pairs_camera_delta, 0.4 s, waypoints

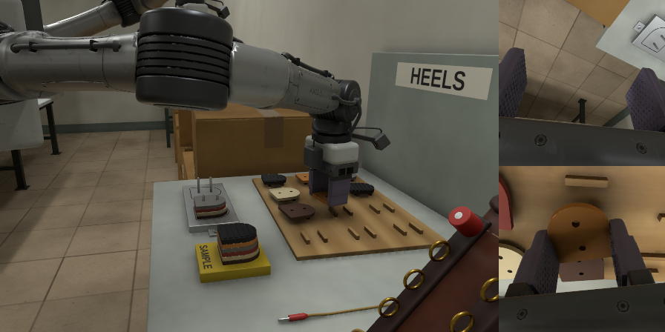R 147 51 718, 0 95 30, 41 27 -87, 48. L -143 -289 957, 0 96 30, 51 26 -82, 94. Base. Camera 1091, 0 -96 -30

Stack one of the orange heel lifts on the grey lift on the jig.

R: position x=-145 y=-30 z=-15 rotation rx=-0.3 ry=+6.5 rz=+2.6 grip=-10 | L: position x=+0 y=+0 z=+0 | base forward=+0 left=+0 turn_left=+0.0
